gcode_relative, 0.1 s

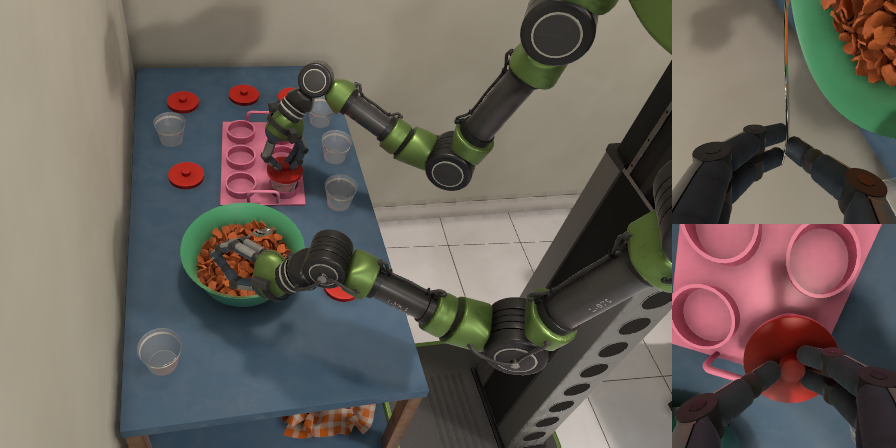R 512 -415 869, 0 0 -100, -94 -34 0, 14, tips 0 -11 144, 12 19 146, -12 21 146. L 670 -82 958, 74 -63 -22, 10 43 -90, 0, tips 0 8 144, 12 -5 146, -12 -5 146. Base. Camera 674 610 1839, -20 -64 -75, -98 18 11

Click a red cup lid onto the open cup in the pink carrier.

T1 G91 G1 X0.0 Y0.0 Z0.0 A0.0 B0.0 C0.0 S27.9
T1 M100 (thumb) 0.0 -9.8 -0.1
T1 M100 (index) 0.0 5.4 -0.2
T1 M100 (middle) 0.0 4.8 0.0
